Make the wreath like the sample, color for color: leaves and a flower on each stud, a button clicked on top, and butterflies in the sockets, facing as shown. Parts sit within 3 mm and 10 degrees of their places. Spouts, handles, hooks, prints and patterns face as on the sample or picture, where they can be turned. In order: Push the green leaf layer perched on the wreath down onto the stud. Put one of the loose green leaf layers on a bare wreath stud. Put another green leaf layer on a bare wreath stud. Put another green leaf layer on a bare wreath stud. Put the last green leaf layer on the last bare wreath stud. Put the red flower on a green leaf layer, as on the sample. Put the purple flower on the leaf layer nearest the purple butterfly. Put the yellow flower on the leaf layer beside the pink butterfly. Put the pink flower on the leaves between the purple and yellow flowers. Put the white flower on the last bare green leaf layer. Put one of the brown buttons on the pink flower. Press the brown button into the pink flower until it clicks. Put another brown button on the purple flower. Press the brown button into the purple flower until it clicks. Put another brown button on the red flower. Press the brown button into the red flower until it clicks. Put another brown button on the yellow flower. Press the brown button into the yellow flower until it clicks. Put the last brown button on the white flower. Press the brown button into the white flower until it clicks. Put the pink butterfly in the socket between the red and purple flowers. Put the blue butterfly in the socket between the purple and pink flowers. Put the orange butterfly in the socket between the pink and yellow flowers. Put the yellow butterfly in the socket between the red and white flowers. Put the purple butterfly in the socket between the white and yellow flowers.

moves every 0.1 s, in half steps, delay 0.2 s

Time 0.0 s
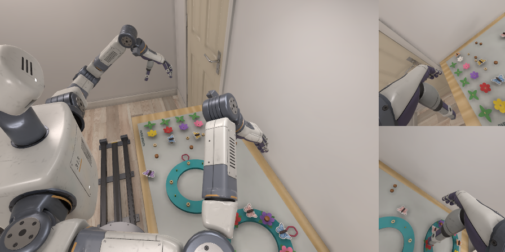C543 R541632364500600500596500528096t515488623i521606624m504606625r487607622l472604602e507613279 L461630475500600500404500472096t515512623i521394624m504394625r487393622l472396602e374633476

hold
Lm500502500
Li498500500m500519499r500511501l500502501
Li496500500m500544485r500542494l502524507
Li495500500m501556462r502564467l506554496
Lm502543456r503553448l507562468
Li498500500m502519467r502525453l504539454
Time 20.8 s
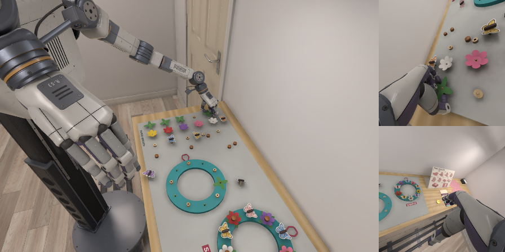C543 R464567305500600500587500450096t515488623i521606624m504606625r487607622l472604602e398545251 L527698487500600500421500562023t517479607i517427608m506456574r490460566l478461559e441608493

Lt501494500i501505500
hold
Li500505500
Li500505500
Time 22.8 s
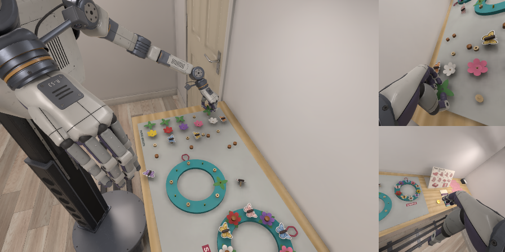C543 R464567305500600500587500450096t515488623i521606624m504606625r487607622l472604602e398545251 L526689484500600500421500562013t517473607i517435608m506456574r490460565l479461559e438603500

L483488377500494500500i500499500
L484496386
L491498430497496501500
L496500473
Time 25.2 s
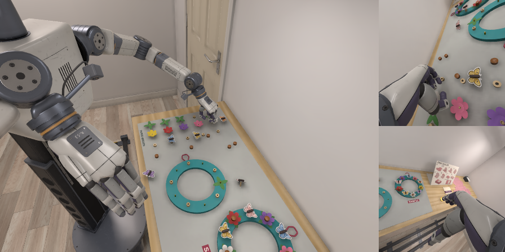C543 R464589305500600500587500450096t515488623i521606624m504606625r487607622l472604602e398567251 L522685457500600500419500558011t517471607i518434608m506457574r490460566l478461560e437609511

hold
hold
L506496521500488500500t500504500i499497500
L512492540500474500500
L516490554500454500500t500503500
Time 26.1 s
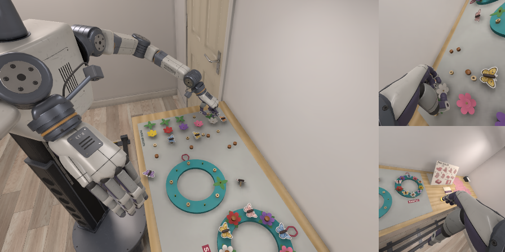C543 R464590305500600500587500450096t515488623i521606624m504606625r487607622l472604602e398568251 L525683466500600500406500534016t517475607i517431608m506457574r490460566l478461560e434608512

L513502544501426498500
L513512544501428498500
L512524540501430498500
L508540528502442501500
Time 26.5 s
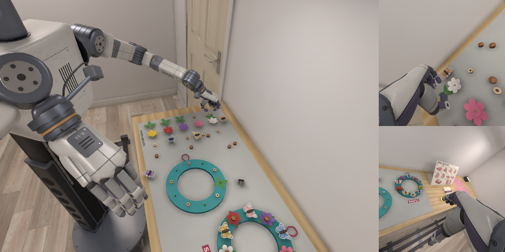C543 R464590305500600500587500450096t515488623i521606624m504606625r487607622l472604602e398568251 L527682475501600500401501486016t517475607i517431608m506457574r490460566l478461560e430618509

L504546514502456501500
L501534504502476501500
L500516500
hold
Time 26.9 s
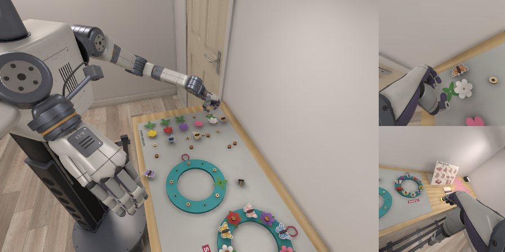C543 R464590305500600500587500450096t515488623i521606624m504606625r487607622l472604602e398568251 L529688481501600501415501448016t517475607i517431608m506457574r490460566l478461560e430629500

hold
hold
L502522501498502499500
L503544503
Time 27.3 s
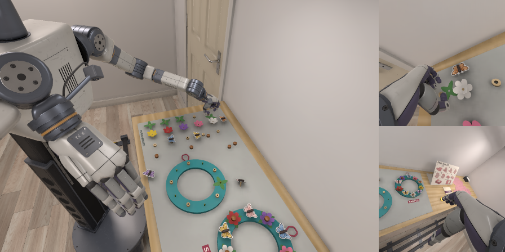C543 R464590305500600500587500450096t515488623i521606624m504606625r487607622l472604602e398568251 L529690481501600501417502445016t517475607i517431608m506457574r490460566l478461560e431631498

L501548503
L502534501
L500520500
L500514500
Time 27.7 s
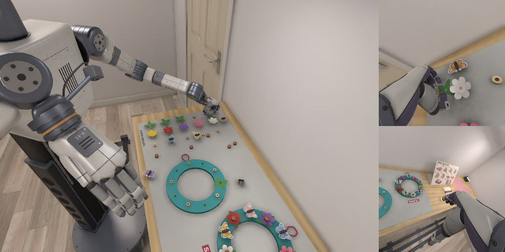C543 R464590305500600500587500450096t515488623i521606624m504606625r487607622l472604602e398568251 L530697481501600500416501445016t517475607i517431608m506457574r490460566l478461560e431633496

hold
hold
hold
Lt500504500i500496500
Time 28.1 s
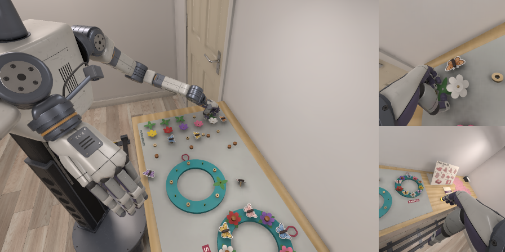C543 R464590305500600500587500450096t515488623i521606624m504606625r487607622l472604602e398568251 L530700481502600501416502445016t517475607i517431608m506457574r490460566l478461560e431634494

L497500501
hold
hold
hold
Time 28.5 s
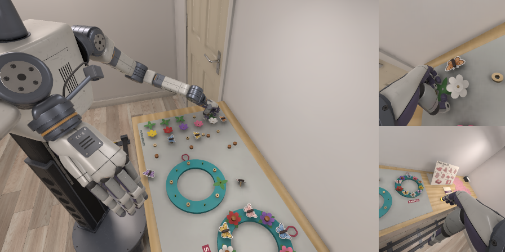C543 R464590305500600500587500450096t515488623i521606624m504606625r487607622l472604602e398568251 L530700481502600501416502445020t517478607i517428608m506456575r490460566l478461560e431634495

hold
L500502500
hold
hold
L500502500i499500500
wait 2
L503502497500504500500
L506502496500510500500
L511502493500516500500
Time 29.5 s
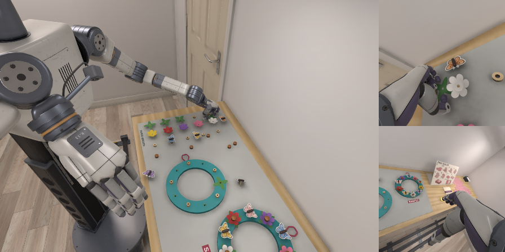C543 R464590305500600500587500450096t515488623i521606624m504606625r487607622l472604602e398568251 L529700482502600501416502445022t517479606i517427608m506456575r490460566l478461560e430634495

L514502494500520500500
L518502495500520500500
L521502499500520500500
L522502503500518500500
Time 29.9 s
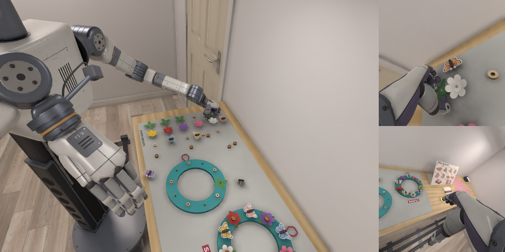C543 R463590305500600500587500450096t515488623i521606624m504606625r487607622l472604602e398568251 L531700480502600500412502453022t516479606i517428607m506456575r490460566l478461560e431633495

L522502509500514500500
L524502512500510500500
L523502514500510500500
L523502514500510500500
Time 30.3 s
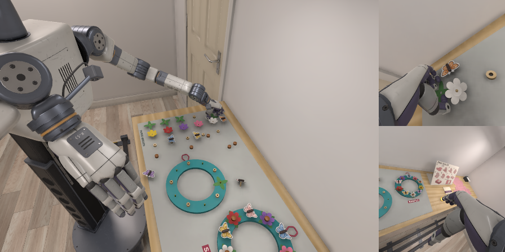C543 R463590305500600500587500450096t515488623i521606624m504606625r487607622l472604602e398568251 L535700481501600500407501464022t517479606i517428607m506456575r490460566l478461560e434631496

L520502515500510500500
L513502511t499499500
hold
hold
